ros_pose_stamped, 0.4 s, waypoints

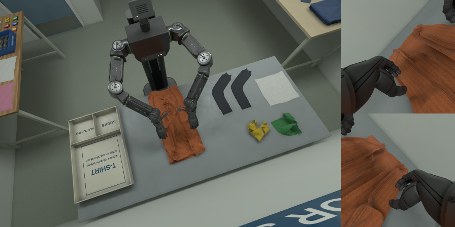R 669 -102 74, 0 0 -100, 100 8 0, 34, tips 13 16 105, 17 63 106, 4 62 105, -11 63 102, -23 65 92. L 669 106 76, 0 0 -100, -100 8 0, 34, tips 12 -16 104, 18 -62 106, 3 -63 105, -10 -63 102, -23 -65 92. Base. Camera 957 -65 1187, -35 5 -93, 31 95 -7
right_pose: {position: {x: 0.6685, y: -0.1020, z: 0.0740}, orientation: {x: -0.679, y: -0.734, z: 0.002, w: 0.001}}
right_gripper: {position: 0.0338}
right_thumb: {thumb_x: 0.0126, thumb_y: 0.0161, thumb_z: 0.1046}
right_index: {index_x: 0.0173, index_y: 0.0626, index_z: 0.1056}
right_middle: {middle_x: 0.0035, middle_y: 0.0624, middle_z: 0.1050}
right_ring: {ring_x: -0.0108, ring_y: 0.0630, ring_z: 0.1023}
right_little: {little_x: -0.0229, little_y: 0.0646, little_z: 0.0921}
left_pose: {position: {x: 0.6694, y: 0.1063, z: 0.0756}, orientation: {x: 0.678, y: -0.735, z: 0.000, w: 0.001}}
left_gripper: {position: 0.0339}
left_thumb: {thumb_x: 0.0122, thumb_y: -0.0161, thumb_z: 0.1044}
left_index: {index_x: 0.0176, index_y: -0.0624, index_z: 0.1055}
left_middle: {middle_x: 0.0033, middle_y: -0.0627, middle_z: 0.1055}
left_ring: {ring_x: -0.0102, ring_y: -0.0633, ring_z: 0.1024}
left_little: {little_x: -0.0230, little_y: -0.0650, little_z: 0.0920}
base: {forward: 0.0000, left: 0.0000, turn_left: 0.000}

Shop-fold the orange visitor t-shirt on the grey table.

right_pose: {position: {x: 0.6691, y: -0.1027, z: 0.0735}, orientation: {x: -0.682, y: -0.731, z: 0.002, w: -0.001}}
right_gripper: {position: 0.0332}
right_thumb: {thumb_x: 0.0127, thumb_y: 0.0163, thumb_z: 0.1046}
right_index: {index_x: 0.0173, index_y: 0.0627, index_z: 0.1056}
right_middle: {middle_x: 0.0036, middle_y: 0.0624, middle_z: 0.1054}
right_ring: {ring_x: -0.0107, ring_y: 0.0630, ring_z: 0.1023}
right_little: {little_x: -0.0228, little_y: 0.0646, little_z: 0.0921}
left_pose: {position: {x: 0.6692, y: 0.1060, z: 0.0759}, orientation: {x: 0.682, y: -0.731, z: -0.002, w: 0.003}}
left_gripper: {position: 0.0331}
left_thumb: {thumb_x: 0.0124, thumb_y: -0.0165, thumb_z: 0.1047}
left_index: {index_x: 0.0174, index_y: -0.0622, index_z: 0.1051}
left_middle: {middle_x: 0.0033, middle_y: -0.0624, middle_z: 0.1051}
left_ring: {ring_x: -0.0102, ring_y: -0.0634, ring_z: 0.1024}
left_little: {little_x: -0.0234, little_y: -0.0644, little_z: 0.0919}
base: {forward: 0.0829, left: 0.0014, turn_left: 0.000}
